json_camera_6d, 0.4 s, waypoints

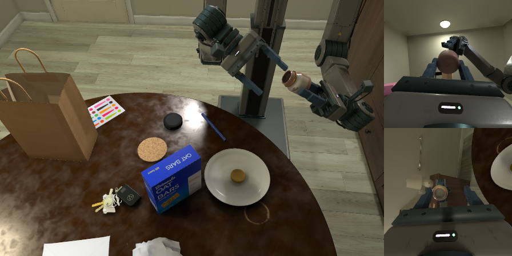R 200 -126 760, 75 67 4, -57 60 56, 80. L 286 -110 778, -88 -37 -31, 2 -67 75, 51. Camera 820, -3 -63 -78
{"right": {"position": [0.200, -0.126, 0.760], "rotation": [-0.353, 0.439, -0.826, -0.565, 0.604, 0.562], "gripper": 0.080}, "left": {"position": [0.286, -0.110, 0.778], "rotation": [0.481, -0.647, -0.591, 0.019, -0.666, 0.745], "gripper": 0.051}}

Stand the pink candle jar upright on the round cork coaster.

{"right": {"position": [0.256, -0.124, 0.769], "rotation": [-0.390, 0.456, -0.800, -0.481, 0.640, 0.599], "gripper": 0.080}, "left": {"position": [0.286, -0.110, 0.778], "rotation": [0.483, -0.647, -0.591, 0.019, -0.667, 0.745], "gripper": 0.045}}
